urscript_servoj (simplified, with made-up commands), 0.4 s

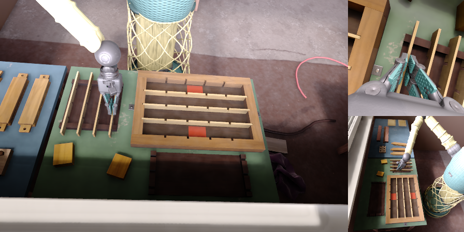R joints 135 47 21 124 71 43 88, 670 -328 41, 35 -7 -93, -21 -98 -1, 6. Torso joints 650. Camera 1185 -270 836, -48 19 -86, 21 97 10
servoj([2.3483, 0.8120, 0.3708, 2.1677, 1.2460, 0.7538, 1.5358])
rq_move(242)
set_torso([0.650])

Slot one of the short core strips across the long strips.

servoj([2.3888, 0.8116, 0.3700, 2.1737, 1.2961, 0.7651, 1.5010])
rq_move(254)
